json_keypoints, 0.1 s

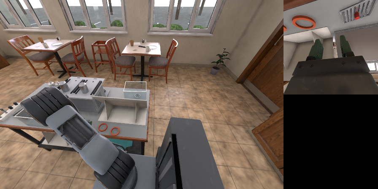R 413 -285 839, -2 -64 -77, 100 -3 0, 50. Base. Head -83 43. Camera -51 84 1530, 9 -73 -68, -99 -12 0
{"arm": {"points": [415.3, -208.7, 931.2, 378.4, -284.5, 839.0, 448.1, -286.3, 839.0]}, "base": [0.0, 0.0, 0.000], "head": [-1.451, 0.750]}

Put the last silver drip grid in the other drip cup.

{"arm": {"points": [456.8, -229.3, 927.8, 430.8, -306.2, 836.0, 480.6, -306.9, 836.1]}}
